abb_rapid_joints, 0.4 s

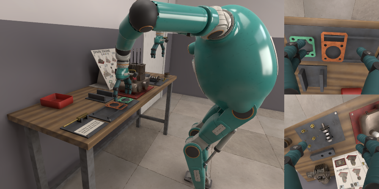R joints 82 74 -48 113 91 -98 -14, 461 -251 913, 0 0 -100, 31 95 0, 103, tips 0 -61 146, 12 59 147, -12 60 147. L joints 83 82 -81 112 82 -66 -38, 447 312 762, 2 0 -100, 1 100 0, 106, tips 0 62 145, 12 -61 147, -12 -61 147. Torso joints 419. Base. Camera 7 1038 1063, 39 -86 -33, -91 -42 4
T_ROB_R: MoveAbsJ [81.7,73.6,-48.0,113.2,90.5,-98.0,-13.8], vmax, fine, tool0;
T_ROB_R: g_MoveTo 103.2;
T_ROB_R: Set_thumb [0.0,-60.8,145.6];
T_ROB_R: Set_index [11.5,59.4,146.6];
T_ROB_R: Set_middle [-11.5,59.5,146.6];
T_ROB_L: MoveAbsJ [83.2,81.5,-81.3,112.0,82.0,-65.7,-38.4], vmax, fine, tool0;
T_ROB_L: g_MoveTo 105.7;
T_ROB_L: Set_thumb [0.0,61.8,145.3];
T_ROB_L: Set_index [11.5,-60.6,146.6];
T_ROB_L: Set_middle [-11.5,-61.3,146.5];
Set_torso [418.8];
Set_base [0.0,0.0,0.0];

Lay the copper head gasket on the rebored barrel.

T_ROB_R: g_MoveTo 103.3;
T_ROB_R: Set_index [11.5,59.7,146.5];
T_ROB_R: Set_middle [-11.5,59.8,146.5];
T_ROB_L: MoveAbsJ [82.8,81.6,-81.5,110.8,82.6,-65.9,-39.8], vmax, fine, tool0;
T_ROB_L: g_MoveTo 106.1;
T_ROB_L: Set_thumb [0.0,61.8,145.4];
T_ROB_L: Set_index [11.5,-60.9,146.5];
T_ROB_L: Set_middle [-11.5,-61.1,146.6];
Set_base [0.1,0.0,0.0];
